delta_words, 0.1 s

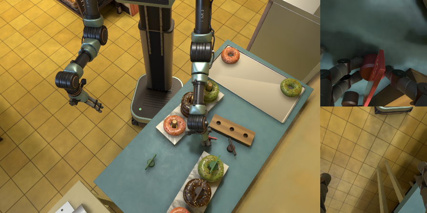R -393 1006 496, 0 100 0, 98 0 -19, 126, tips 0 -75 146, 12 74 147, -12 74 147. L 213 1166 377, 34 94 -1, 2 0 100, 28, tips 0 23 145, 12 -23 146, -12 -23 146. Base. Camera 1190, -3 90 44, 100 3 0

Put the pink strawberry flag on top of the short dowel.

R right 0 L up 16 close 15t500477490i500519494m500518494 B500500500
